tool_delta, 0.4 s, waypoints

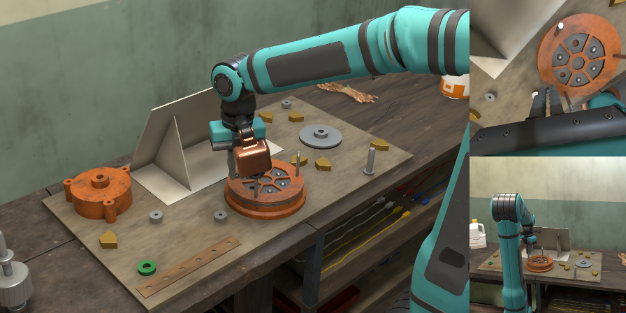R 7 739 1087, -1 100 -1, 98 1 19, 8. Camera 841, 0 54 84, 100 0 0

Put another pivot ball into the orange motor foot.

R509536509499500500492
